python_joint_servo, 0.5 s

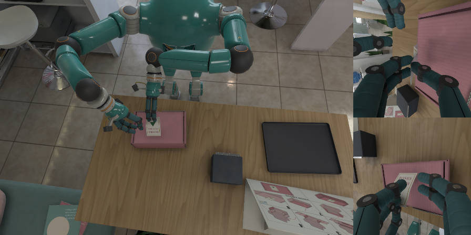R joints 126 69 -70 83 -67 76 -45, 623 -126 177, 21 47 -86, 5 -88 -47, 18, tips 0 -18 146, 12 17 147, -12 17 147. L joints 139 37 -82 106 -122 90 -79, 570 -73 162, 78 -5 -62, -62 -2 -79, 0, tips 0 6 145, 12 -7 146, -12 -6 147. Torso joints 327. Base. Camera 846 89 891, -36 -8 -93, -8 100 -5
right.servo_j([2.201, 1.202, -1.216, 1.450, -1.167, 1.333, -0.781])
right.gripper.move(0.018)
right.move_thumb(0.000, -0.018, 0.146)
right.move_index(0.012, 0.017, 0.147)
right.move_middle(-0.012, 0.017, 0.147)
left.servo_j([2.434, 0.639, -1.426, 1.846, -2.126, 1.567, -1.379])
left.gripper.move(0.000)
left.move_thumb(0.000, 0.006, 0.145)
left.move_index(0.012, -0.007, 0.146)
left.move_middle(-0.012, -0.006, 0.147)
torso.move(0.327)
base.move(0.000, 0.000, 0.000)

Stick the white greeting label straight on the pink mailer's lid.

right.servo_j([2.214, 1.087, -1.234, 1.468, -1.235, 1.278, -0.663])
left.servo_j([2.396, 0.625, -1.457, 1.876, -2.175, 1.563, -1.330])
left.move_thumb(0.000, -0.002, 0.141)
left.move_index(0.012, 0.003, 0.141)
left.move_middle(-0.012, 0.003, 0.143)
